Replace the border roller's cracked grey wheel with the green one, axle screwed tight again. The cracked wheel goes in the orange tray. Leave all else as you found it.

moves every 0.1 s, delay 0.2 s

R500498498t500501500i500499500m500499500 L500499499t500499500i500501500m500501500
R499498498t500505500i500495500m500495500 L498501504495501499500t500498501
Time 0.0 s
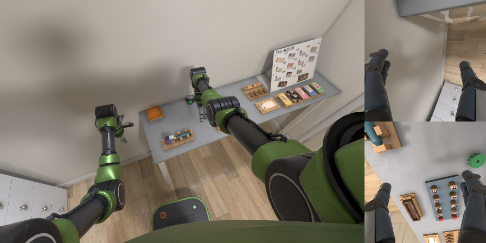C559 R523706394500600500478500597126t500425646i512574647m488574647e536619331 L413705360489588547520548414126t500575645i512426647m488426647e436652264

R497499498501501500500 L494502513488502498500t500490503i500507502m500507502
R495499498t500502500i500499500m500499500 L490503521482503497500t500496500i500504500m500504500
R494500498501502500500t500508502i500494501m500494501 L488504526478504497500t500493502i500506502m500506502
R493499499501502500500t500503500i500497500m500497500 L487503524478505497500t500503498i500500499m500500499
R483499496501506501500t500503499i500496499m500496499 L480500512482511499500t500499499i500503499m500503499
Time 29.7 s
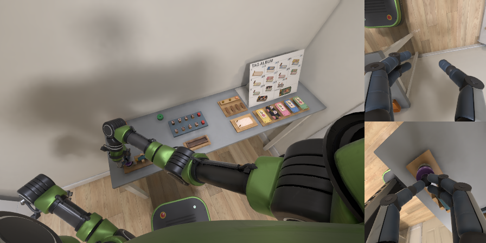C559 R425707316499600501503499600004t500491643i512512646m488511645e500637289 L363699269500600500400500492051t500534645i512467646m488467646e453657227

R500501498499423499500
R500500498499423499500t500512495m500490496
R501500498500423499500t500513494i500488495
R501500498500423499500t500514494m500489495
R501501498500423499500
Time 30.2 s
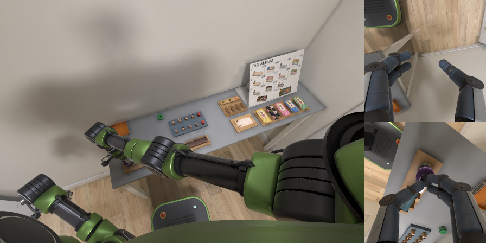C559 R425707316499600500413499549004t500490642i512512645m488510645e484621291 L363699269500600500400500492051t500534645i512467646m488467646e454657227

R502501498501423499500t500515493i500486494m500488494
R503501498501423499500
R503500498501423500500
R503501499501423499500
R503501499501422500500
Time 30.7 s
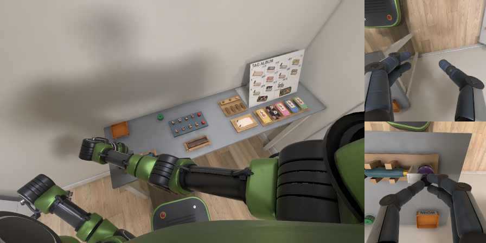C559 R425707316499600499417499444004t500490643i512512646m488510645e489631280 L363699269500600500400500492051t500534645i512467646m488467646e454657227

R503501499501422500500
R503501499501423500500
R503501499502423500500
R503500500502425501500
R503500501502435501500
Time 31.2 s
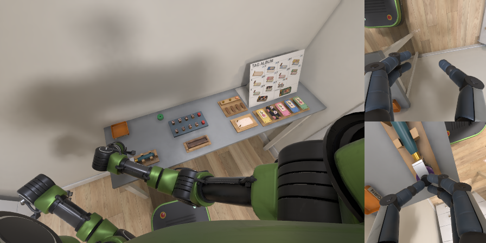C559 R425707316501600498512498401004t500490643i512512646m488510645e507645272 L363699269500600500400500492051t500534645i512467646m488467646e454657227

R503500501501449501500i500487494
R502499501501468501500t500508496i500492496m500493496
R501498500t500496501i500502500m500504500
R501497500t500488503i500509501m500511501
Rt500486503i500511501m500512502
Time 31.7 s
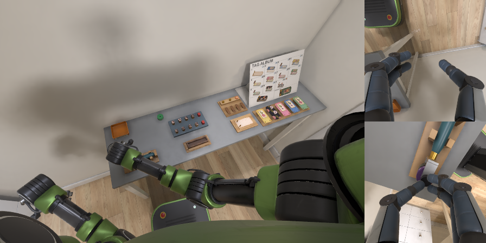C559 R425707316501600500578499437004t500490643i512512645m488510645e518651271 L363699269500600500400500492051t500534645i512467646m488467646e454657227

Ri500509501
Rt500495501m500504501
Rt500499500i500501500
R501499499
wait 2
R502501499500512501500
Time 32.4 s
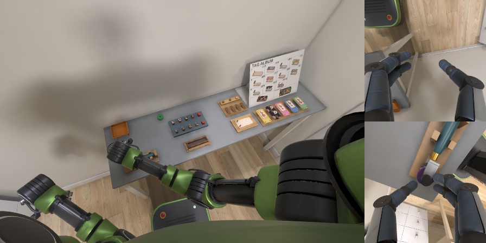C559 R425706316500600500579500439028t500477646i512522646m488522647e518651271 L363699269500600500400500492051t500534645i512467646m488467646e454657227

R504502499500526501500
R504503499499545500500
R503501499500560500500
R501499500501569500500
R500498500502573500500
